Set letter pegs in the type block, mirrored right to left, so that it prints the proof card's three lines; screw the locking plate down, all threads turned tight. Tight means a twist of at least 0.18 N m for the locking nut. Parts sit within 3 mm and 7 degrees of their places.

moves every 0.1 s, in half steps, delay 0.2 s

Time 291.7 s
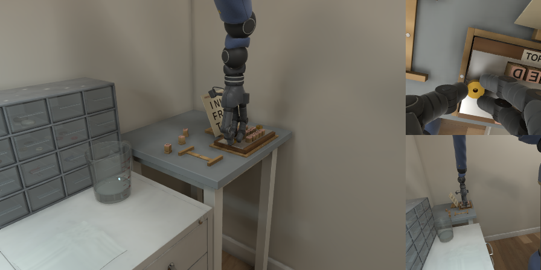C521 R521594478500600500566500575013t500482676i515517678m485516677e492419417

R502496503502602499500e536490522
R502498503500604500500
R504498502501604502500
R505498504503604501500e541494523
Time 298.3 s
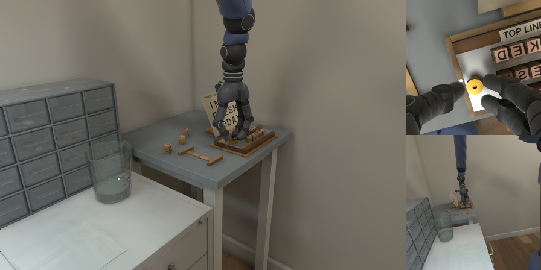C521 R521591478500600500579499561022t500477676i515522678m485521678e494415416

R503498498500398500500
R506498498499396498500e468542495
R506500498497402499500
R504506499498420501500
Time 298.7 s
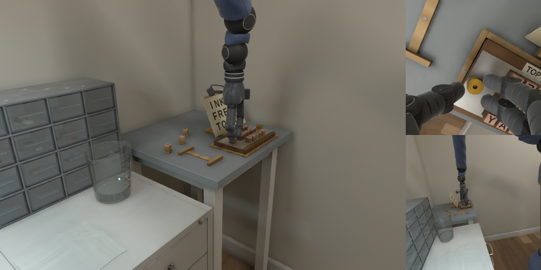C521 R522591478500600501515499599022t500477676i515522678m485521678e486421413

R503510501498442501500
R504510499500468500500
R503504498500488500500
hold
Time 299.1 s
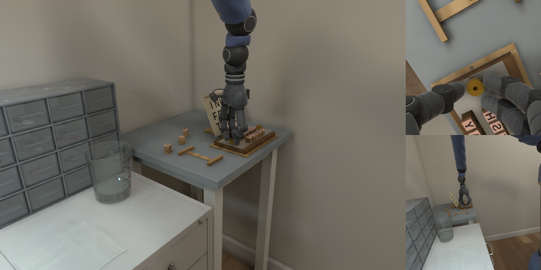C521 R522594478500600500463500593022t500477676i515522678m485521678e481427412

R502498499
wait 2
R502498499t500505500i500495500m500495500
R501498497500502500500
R501498497500510500500i500495500m500495500
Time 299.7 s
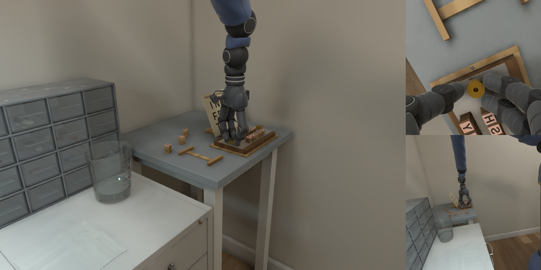C521 R522594478500600500460500592022t500477676i515522678m485521678e481428412

R502498499501520502500t500501500i500499500m500499500
R502498499501542502500t500503499i500498499m500498499e513502513
R502498499500564500500t500506497i500496498m500495498
R502498499500582500500t500508497i500495498m500494498
